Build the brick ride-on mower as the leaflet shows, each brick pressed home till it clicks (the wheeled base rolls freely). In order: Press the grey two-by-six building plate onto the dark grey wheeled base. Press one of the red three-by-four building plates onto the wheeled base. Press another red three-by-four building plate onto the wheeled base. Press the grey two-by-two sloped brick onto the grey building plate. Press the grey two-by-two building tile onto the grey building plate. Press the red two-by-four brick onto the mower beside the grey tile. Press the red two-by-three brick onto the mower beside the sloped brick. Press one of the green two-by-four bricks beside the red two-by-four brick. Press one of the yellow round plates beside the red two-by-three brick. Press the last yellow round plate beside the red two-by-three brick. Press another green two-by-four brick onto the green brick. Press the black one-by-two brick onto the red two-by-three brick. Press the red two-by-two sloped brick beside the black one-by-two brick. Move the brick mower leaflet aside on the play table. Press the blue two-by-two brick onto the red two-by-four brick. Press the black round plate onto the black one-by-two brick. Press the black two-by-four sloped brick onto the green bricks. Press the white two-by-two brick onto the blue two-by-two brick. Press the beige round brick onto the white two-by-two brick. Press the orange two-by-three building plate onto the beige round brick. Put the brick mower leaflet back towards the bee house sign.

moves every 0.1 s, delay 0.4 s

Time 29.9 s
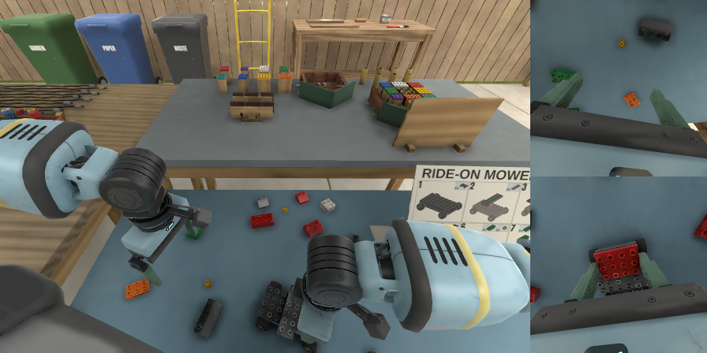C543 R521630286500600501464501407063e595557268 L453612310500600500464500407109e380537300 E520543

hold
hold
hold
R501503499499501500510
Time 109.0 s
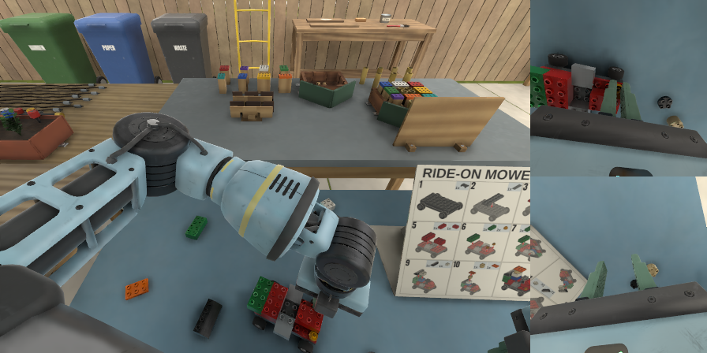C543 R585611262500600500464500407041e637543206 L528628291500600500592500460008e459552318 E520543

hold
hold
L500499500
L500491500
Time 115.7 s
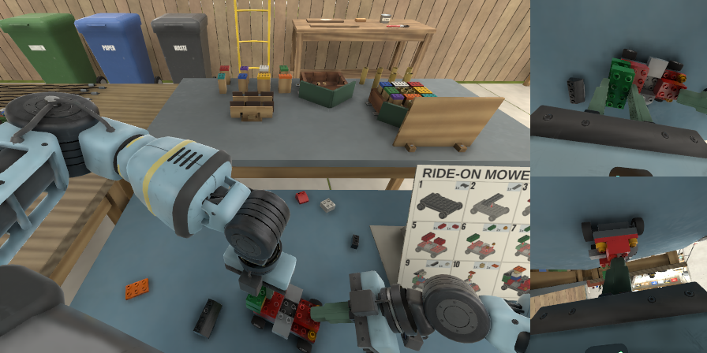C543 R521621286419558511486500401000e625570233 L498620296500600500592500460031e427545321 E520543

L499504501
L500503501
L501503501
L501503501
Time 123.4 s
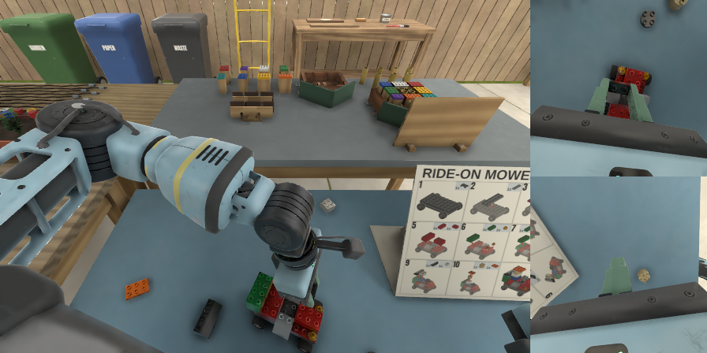C543 R585611263501600500486500401000e638542207 L518617289528595488460500408031e432548322 E520543

hold
hold
L500502499
L499503499
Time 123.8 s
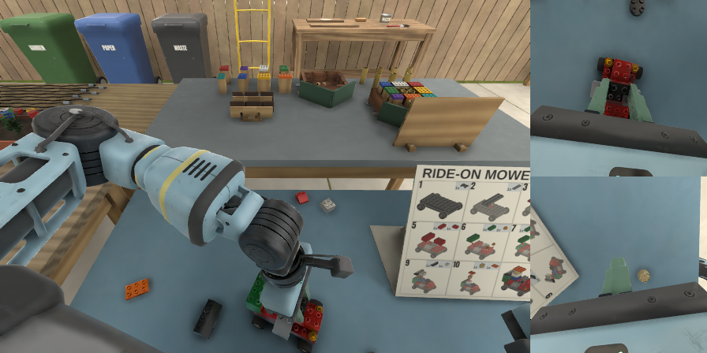C543 R585611262501600500486500401000e637542207 L517620288527596488460500409031e432550321 E520543

L499503499
L500503499
L501504499
L502504499
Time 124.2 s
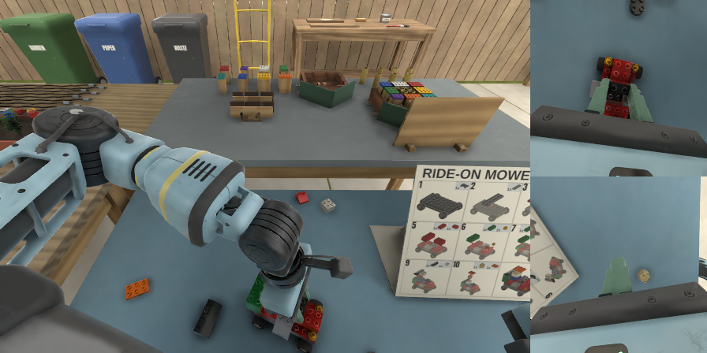C543 R585611262501600500486500401000e637542207 L517621288527596488459500409031e432551321 E520543

L502502500
L502501501
L501502502
L501502501
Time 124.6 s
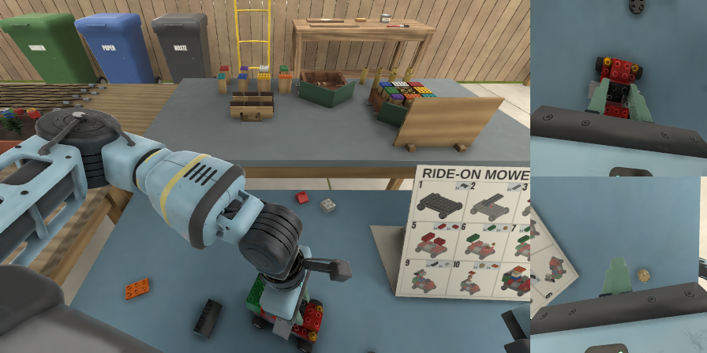C543 R585611262501600500486500401000e637542207 L517622287527596488460500409031e432552321 E520543

L500502500
L499503499
L499505499
L499507500
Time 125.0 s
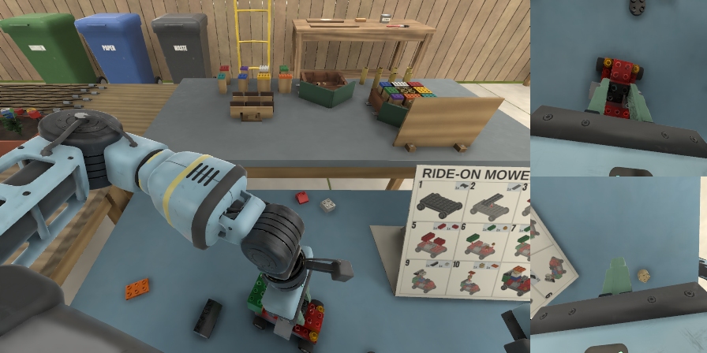C543 R585611263501600500486500401000e637542207 L518622288527596488459500409031e433552321 E520543

L499509500
L499510500
hold
hold
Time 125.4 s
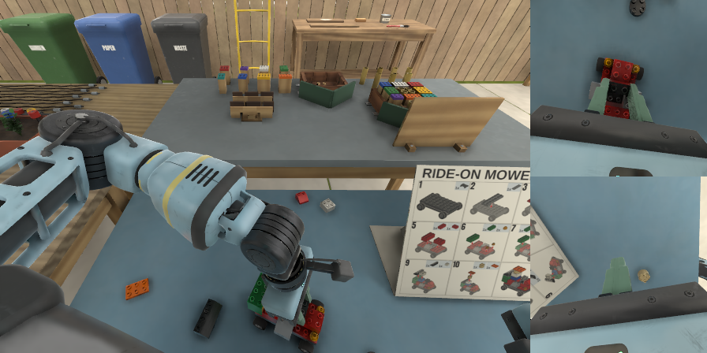C543 R585611263501600500486500401000e637542207 L518622288528595488459500409031e432552321 E520543

L498508500
L498505500
L498505500
hold
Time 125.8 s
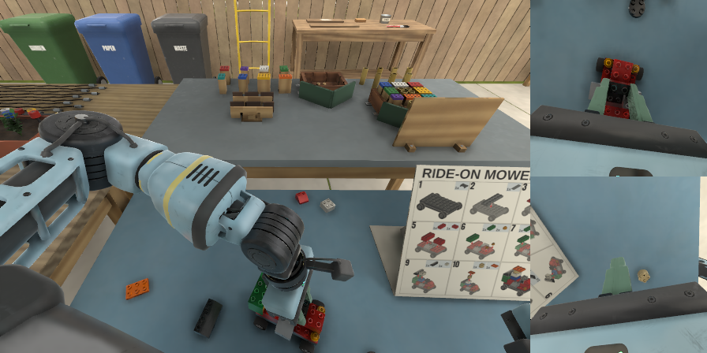C543 R585611263501600500486500401000e638542207 L518622288528595488459500409031e432552321 E520543

hold
L499504500
L499501500
L499498500
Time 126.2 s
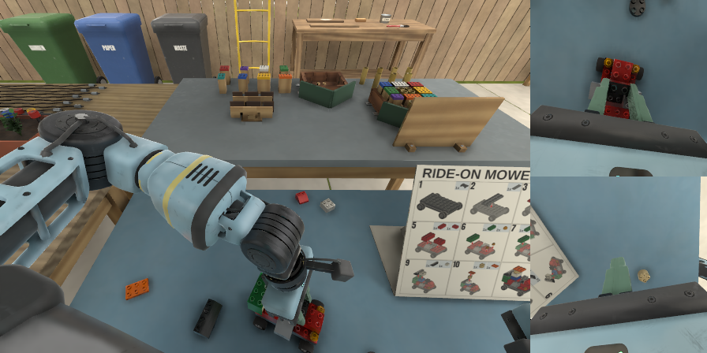C543 R585611262501600500486500401000e637542207 L518622288528595488460500409031e432552321 E520543

L500495499
L500494499
L500496500
hold
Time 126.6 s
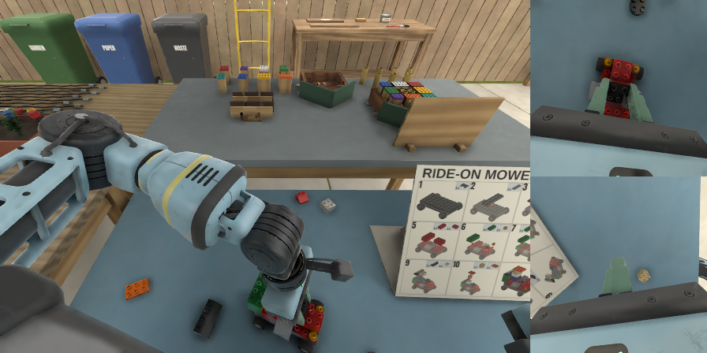C543 R585611262501600500486500401000e637542207 L517622288527596488460500409031e432552321 E520543

hold
hold
L500502500
L499505500
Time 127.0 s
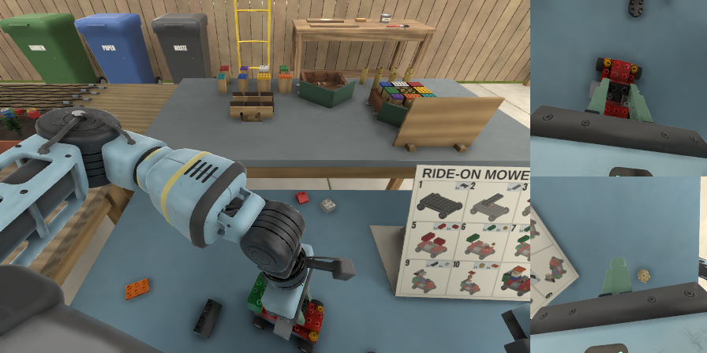C543 R585611262501600500486500401000e637542207 L518620287527596488459500409031e432551321 E520543

L500506499
L502504499
L502502500
L502501501
L501501501
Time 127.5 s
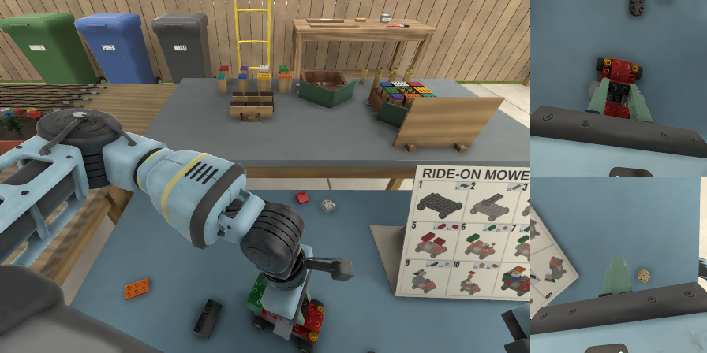C543 R585611262501600500486500401000e637542207 L517622287527596488460500409031e432552321 E520543

hold
L500502500e502498500
L500502499
L500504500
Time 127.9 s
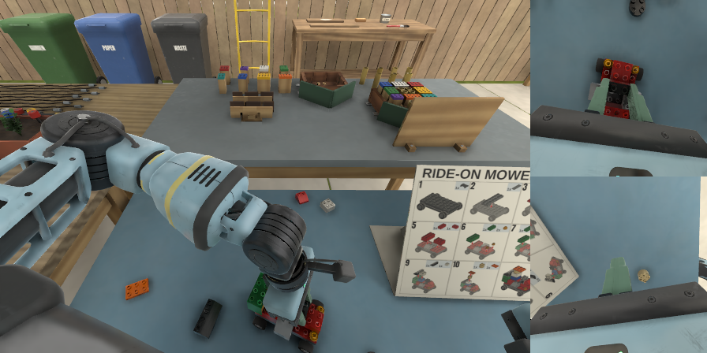C543 R585611262501600500486500401000e637542207 L518622287527596488459500409031e433552321 E520543

L499506500
L499507501
L500506501
hold
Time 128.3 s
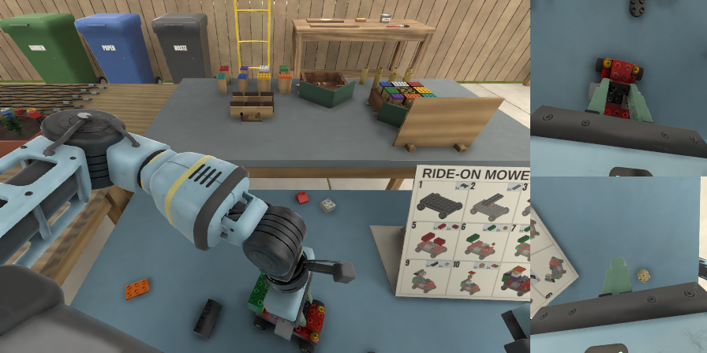C543 R585611262501600500486500401000e637542207 L518622287527596488460500409031e433552321 E520543

hold
L499503501
L499501501
hold
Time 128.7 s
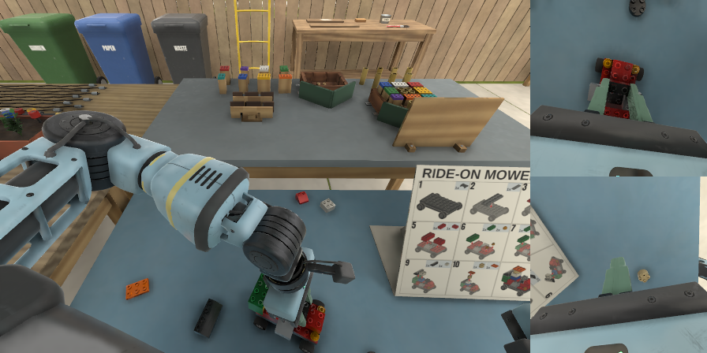C543 R585611263501600500486500401000e638542207 L519623287527595488459500409031e433552322 E520543

L500500500
hold
hold
hold
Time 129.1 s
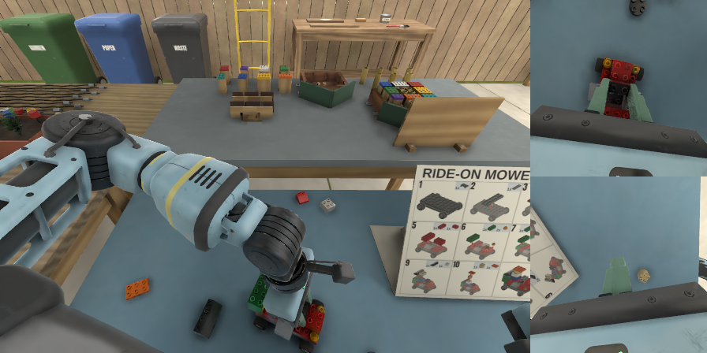C543 R585611262501600500486500401000e637542207 L518623287527596488459500409031e433552321 E520543

L500500500500500500524
hold
hold
hold
